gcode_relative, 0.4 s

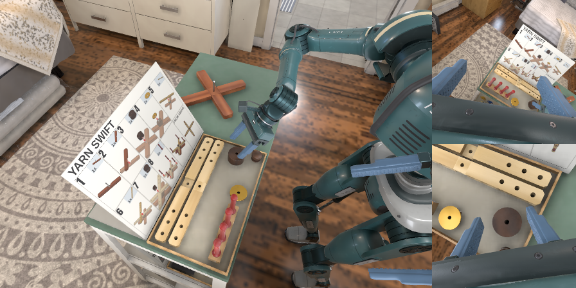R 462 -86 81, 52 18 -83, 33 -94 0, 67. L 335 298 463, 86 -9 -50, 1 -98 21, 110. Base. Camera 523 433 777, 1 -60 -80, -100 -5 2

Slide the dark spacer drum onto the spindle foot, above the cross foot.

T1 G91 G1 X0.8 Y0.4 Z-35.7
